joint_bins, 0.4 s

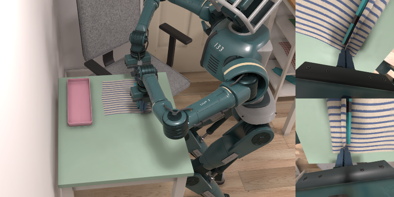R joints 99 37 -111 109 -86 70 -36, 416 -122 28, -2 7 -100, 96 27 0, 2. L joints 81 33 -90 111 -99 85 4, 402 78 27, 2 -6 -100, -96 -27 0, 2. Torso joints 295. Base. Camera 533 1356 1290, -8 -72 -68, -100 6 6

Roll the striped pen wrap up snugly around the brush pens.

128 127 128 128 128 129 129 65 128 128 128 128 128 129 128 65 128 128 128 128
